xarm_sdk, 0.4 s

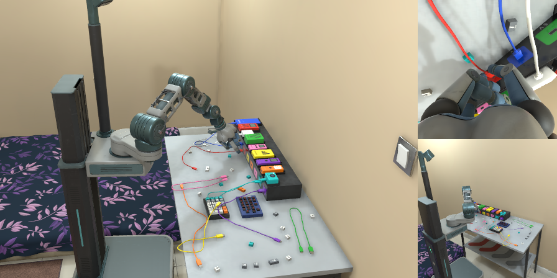R 594 235 43, 54 6 -84, 83 12 54, 0, tips 0 21 128, 15 0 161, 0 -19 96, -15 0 161. Base. Camera 322 -1707 1115, 6 89 -46, 100 -6 2
arm.set_servo_cartesian([594.2, 234.8, 42.8, 147.3, 0.6, 97.8])
arm.set_gripper_position(0)
arm.move_thumb(0.0, 21.1, 128.4)
arm.move_index(14.7, 0.0, 160.9)
arm.move_middle(0.0, -18.8, 95.7)
arm.move_ring(-14.6, 0.0, 160.9)
base.move(0.0, 0.0, 0.0)

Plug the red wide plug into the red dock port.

arm.set_servo_cartesian([599.3, 234.8, 42.6, 147.2, 0.6, 97.7])
arm.move_thumb(0.0, 27.4, 121.6)
arm.move_index(-3.8, 0.0, 151.2)
arm.move_middle(0.0, -23.3, 98.0)
arm.move_ring(3.9, 0.0, 151.2)
base.move(0.1, 0.0, 0.0)
